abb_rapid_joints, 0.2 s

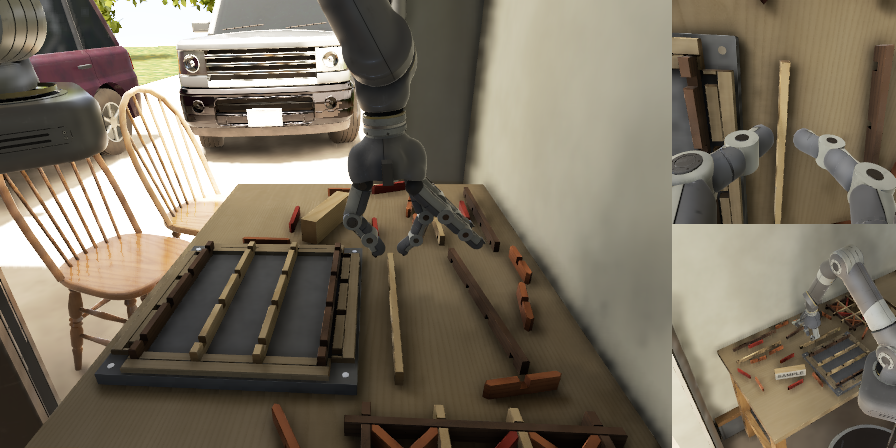R joints 33 42 -6 108 1 29 -12, 490 -331 78, 6 -5 -100, 76 -64 8, 17, tips 0 -22 176, 30 121 160, 0 19 178, -30 124 158. Torso joints 880. Base. Camera 92 -755 396, 51 74 -44, 82 -58 -3
MoveAbsJ [32.7,42.4,-5.9,108.0,1.1,29.4,-12.0], vmax, fine, tool0;
g_MoveTo 17.3;
Set_thumb [0.0,-21.7,175.8];
Set_index [30.3,120.9,160.4];
Set_middle [0.0,18.9,177.8];
Set_ring [-30.3,123.9,157.8];
Set_torso [879.9];
Set_base [0.0,0.0,0.0];

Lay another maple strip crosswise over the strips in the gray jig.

MoveAbsJ [33.1,43.6,-5.4,107.7,1.8,27.6,-11.8], vmax, fine, tool0;
g_MoveTo 17.8;
Set_thumb [0.0,-21.4,175.8];
Set_index [30.3,125.9,156.4];
Set_middle [0.0,19.5,177.4];
Set_ring [-30.3,124.7,157.0];
Set_base [0.1,0.0,0.0];
